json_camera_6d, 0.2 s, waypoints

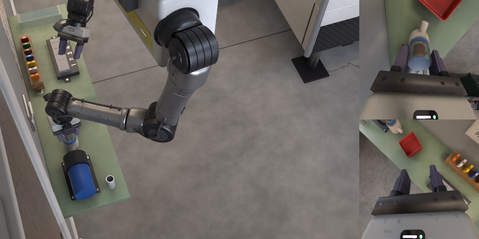R -386 -232 2031, -25 93 25, -94 -30 16, 46. L -379 44 1955, -2 53 85, 90 -36 24, 49. Base. Camera 1803, 2 -52 -85
{"right": {"position": [-0.386, -0.232, 2.031], "rotation": [-0.228, 0.192, -0.954, -0.940, -0.299, 0.165], "gripper": 0.046}, "left": {"position": [-0.379, 0.044, 1.955], "rotation": [-0.434, -0.769, 0.469, 0.901, -0.361, 0.242], "gripper": 0.049}, "base": [0.000, 0.000, 0.000]}

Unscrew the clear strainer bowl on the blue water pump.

{"right": {"position": [-0.386, -0.233, 2.032], "rotation": [-0.228, 0.193, -0.954, -0.940, -0.299, 0.164], "gripper": 0.046}, "left": {"position": [-0.377, 0.042, 1.956], "rotation": [-0.659, -0.649, 0.380, 0.752, -0.553, 0.359], "gripper": 0.039}, "base": [0.000, 0.000, 0.000]}
